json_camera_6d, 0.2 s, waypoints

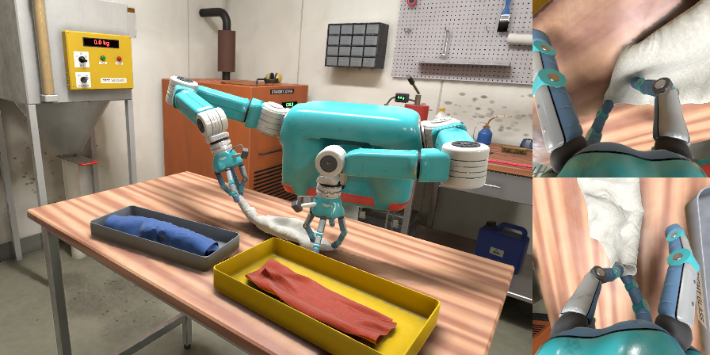R -80 46 1106, 33 93 14, -94 33 4, 0, tips 0 -4 122, 75 0 122, 0 6 123, -76 0 122. L 148 164 993, -4 96 28, -93 -14 33, 38, tips 0 26 123, 96 0 109, 0 -26 124, -96 0 108. Base. Camera 450, 4 -96 -28
{"right": {"position": [-0.080, 0.046, 1.106], "rotation": [0.009, 0.149, -0.989, -0.944, 0.327, 0.041], "gripper": 0.000, "thumb": [0.000, -0.004, 0.122], "index": [0.075, 0.000, 0.122], "middle": [0.000, 0.006, 0.123], "ring": [-0.076, 0.000, 0.122]}, "left": {"position": [0.148, 0.164, 0.993], "rotation": [-0.361, 0.249, -0.899, -0.932, -0.140, 0.335], "gripper": 0.038, "thumb": [0.000, 0.026, 0.123], "index": [0.096, 0.000, 0.109], "middle": [0.000, -0.026, 0.124], "ring": [-0.096, 0.000, 0.108]}, "base": [0.000, 0.000, 0.000]}

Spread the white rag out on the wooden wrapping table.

{"right": {"position": [-0.080, 0.046, 1.106], "rotation": [0.008, 0.149, -0.989, -0.944, 0.327, 0.041], "gripper": 0.000, "thumb": [0.000, 0.018, 0.105], "index": [0.075, 0.000, 0.122], "middle": [0.000, -0.027, 0.094], "ring": [-0.075, 0.000, 0.122]}, "left": {"position": [0.147, 0.174, 0.997], "rotation": [-0.355, 0.249, -0.901, -0.934, -0.138, 0.330], "gripper": 0.037, "thumb": [0.000, 0.025, 0.123], "index": [0.096, 0.000, 0.109], "middle": [0.000, -0.026, 0.123], "ring": [-0.097, 0.000, 0.108]}, "base": [-0.001, 0.000, 0.000]}
